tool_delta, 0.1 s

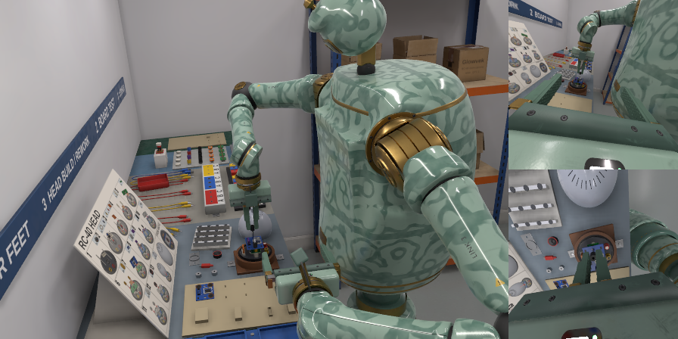R -48 615 1122, 0 100 1, 99 0 13, 11. L 47 510 790, -13 1 99, 99 0 13, 110. Base. Camera 718, -3 37 93, 100 7 0

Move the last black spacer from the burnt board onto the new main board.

R500500508500500500497 L500500500500500500500 B500500500
